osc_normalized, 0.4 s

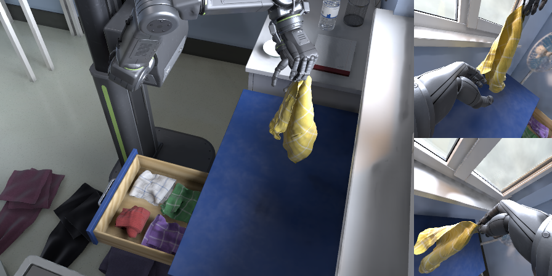R 565 -199 533, 5 -18 -98, 76 -63 15, 0, tips 11 39 104, 19 43 106, 2 38 106, -10 38 102, -24 39 92. L 501 -68 364, -28 -78 -56, -94 34 0, 29, tips 13 -18 104, 18 -60 105, 3 -61 105, -10 -60 102, -23 -62 92. Base. Camera 606 -992 1217, -23 60 -77, 95 32 -3

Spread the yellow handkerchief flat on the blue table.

[0.004, 0.005, 0.004, 0.046, -0.038, -0.043, 1.00, 0.000, 0.000, 0.000, 0.000, 0.000, 0.000, 0.000, 0.000, 0.000, 0.000, 0.000, 0.000, 0.000, 0.000, 0.000, 0.000, 0.000, 0.000, 0.000, 0.000, 0.000, 0.28, 0.000, 0.000, 0.000, 0.000, 0.000, 0.000, 0.000, 0.000, 0.000, 0.000, 0.000, 0.000, 0.000, 0.000, 0.000, 0.000, 0.000, 0.000]
